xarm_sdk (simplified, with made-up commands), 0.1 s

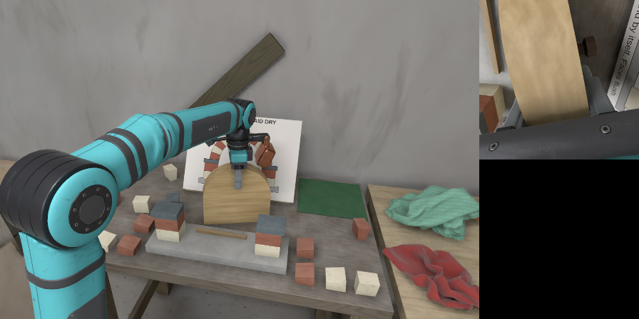R 606 -325 154, 0 0 -100, 100 4 0, 44. Base. Camera -253 -265 696, 88 -7 -48, -7 -100 2
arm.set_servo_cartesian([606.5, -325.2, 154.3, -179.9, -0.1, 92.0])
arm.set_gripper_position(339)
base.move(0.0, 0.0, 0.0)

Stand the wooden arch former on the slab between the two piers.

arm.set_servo_cartesian([605.5, -324.3, 172.7, -179.8, -0.2, 94.5])
arm.set_gripper_position(262)
